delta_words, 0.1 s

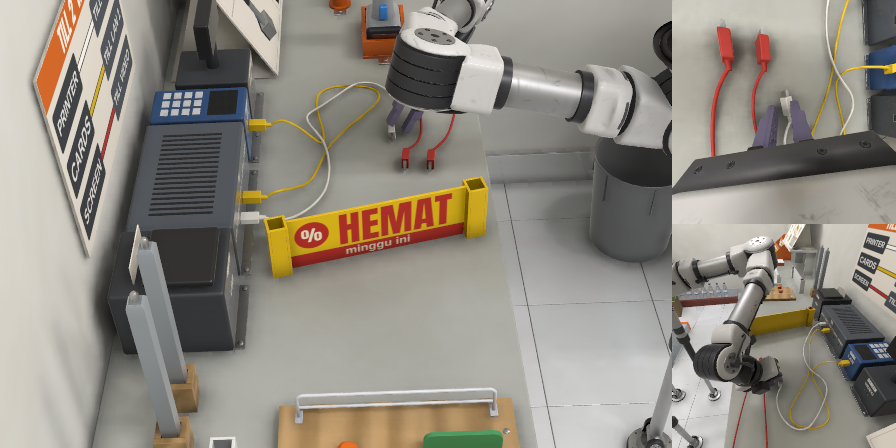R 56 1025 1329, -50 81 -31, -85 -53 -2, 19. Base. Camera 1049, -3 69 73, 100 5 0

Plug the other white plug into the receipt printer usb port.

R left 5 down 3 near 2 tipaway 0 close 1 B500500500
